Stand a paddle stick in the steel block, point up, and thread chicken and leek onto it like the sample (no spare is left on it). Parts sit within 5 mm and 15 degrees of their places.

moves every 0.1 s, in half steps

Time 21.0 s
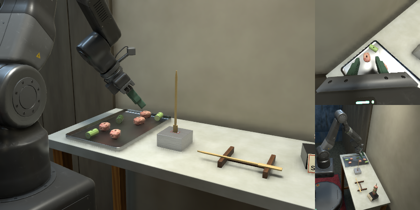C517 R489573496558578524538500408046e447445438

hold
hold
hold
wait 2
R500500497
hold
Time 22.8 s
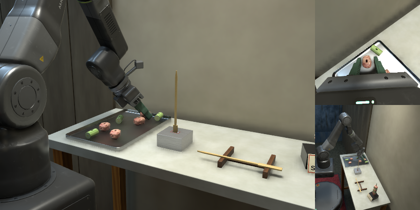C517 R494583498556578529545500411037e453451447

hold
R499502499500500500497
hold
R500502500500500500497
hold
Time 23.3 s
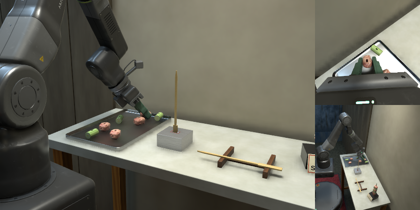C517 R494583498556578529545500411028e453451447

R501502499500500500497
R500502497
R499502499500500500497
hold
R500502500500500500497
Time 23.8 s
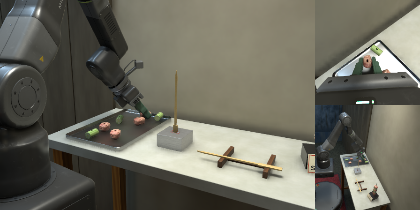C517 R494583498556578529545500411025e453451447

hold
hold
hold
R503466489500508500497
R506430477500516500500
R509422460501526499500
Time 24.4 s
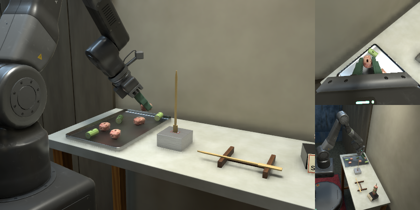C517 R495574495558578524538500408025e451447440

R513436448500532500500
R516444439500536500500
R517446435500536500500
R517448435500536500500
R517446435500536500500
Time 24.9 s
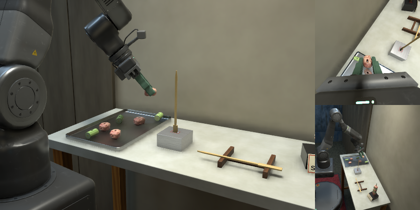C517 R499558479563578505507501400025e447439424

R514446435499536499500
R514446435499534499500
R516448436500534500500
R516448436500536500500
R514446438500536500500
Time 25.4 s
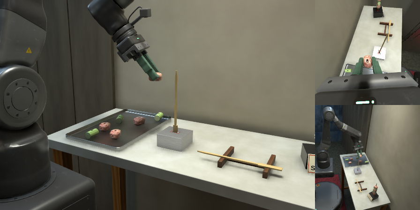C517 R503543461561578484474501403025e442434409

R513448436499534501500
R511454443497532500500
R510462453499526499500
R507472467500520500500
R504482476500512500500
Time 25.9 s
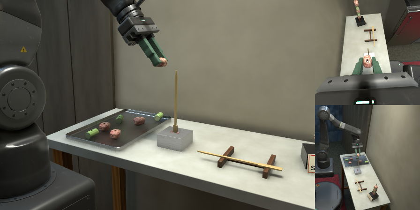C517 R506532449555578470452500412025e438433400

R503494489499506499500
hold
R500502500
hold
hold
R527502487
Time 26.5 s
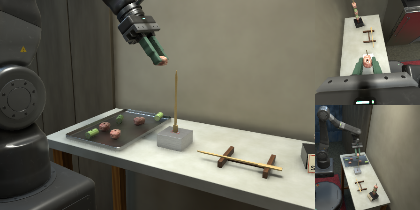C517 R506532448555578469451500413025e437433399

R551504475
R551510472
R535516482
R517522492
R506528497
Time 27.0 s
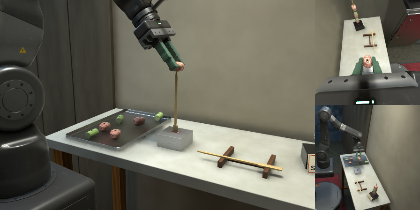C517 R516535443555578469451500413025e440433401

R500546500
R499566499
R500576500
R499576501
R499576501
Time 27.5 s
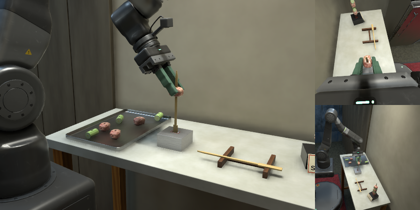C517 R516553443555577469451500413025e449436410

R499576499
R499576499
R500572500
R499554501
R499532499
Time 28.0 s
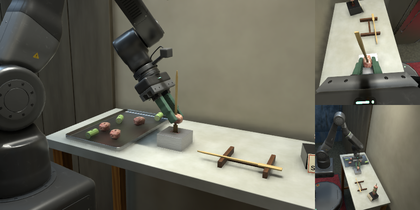C517 R516570443555578469451500413025e461442423

R499514499
hold
hold
hold
R500502500500500500519
hold
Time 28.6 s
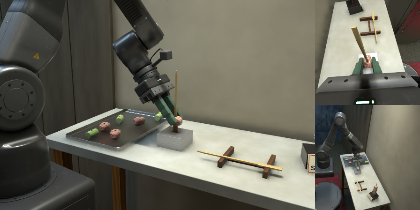C517 R516570443555578469451500413025e462442424

hold
hold
hold
hold
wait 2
R466486520500498500500
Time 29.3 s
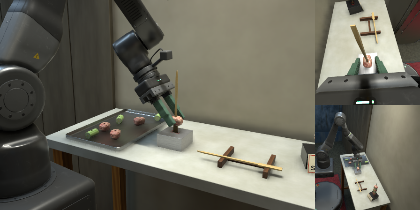C517 R516570443555578469451500413044e462442424

R432474542500494500503
R418478556500486500500
R422494563500480500505
R425508569500478500500
R425516572501478501500
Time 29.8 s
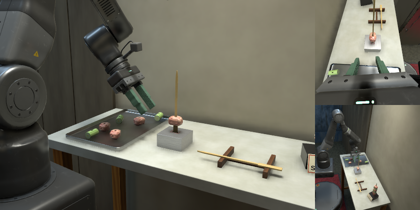C517 R495567460559577477465500406049e450441427

R428518572501476501500
R428518572500476500505
R429518573500476500500
R429518571501478501500
R436514563501480501500
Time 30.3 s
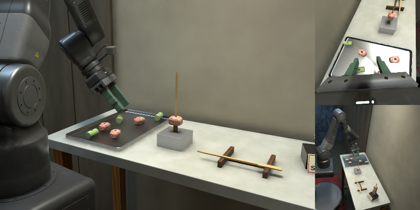C517 R478571477562577489483500401054e441444438

R448514552500482500500
R463510539500486500500
R474508525501492501503
R487504513501496501500
hold
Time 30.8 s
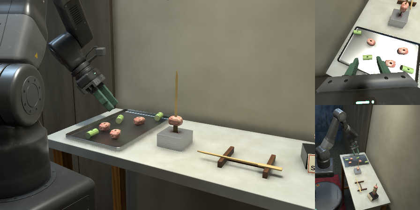C517 R468573487563578496494500400056e436446444

hold
hold
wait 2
R520526497500500500497
R537548497500502500500
R531554497
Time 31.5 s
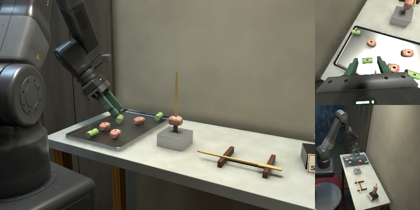C517 R473579487563578496493500400057e439449447

R513544499
R503526497500500500497
hold
R500502500500500500497
R500502500
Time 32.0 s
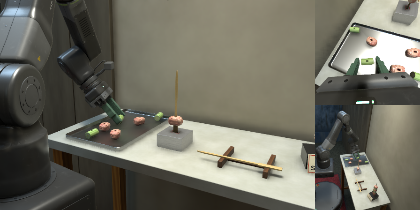C517 R474583487563578495493500400048e440452452

R499502499500500500497
hold
R501502499500500500497
R501502499
R500502500500500500497
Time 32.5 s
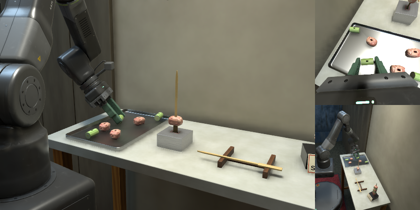C517 R474583486563578495493500400039e441452453

hold
R499502499500500500497
hold
R501500499500500500497
R501500499
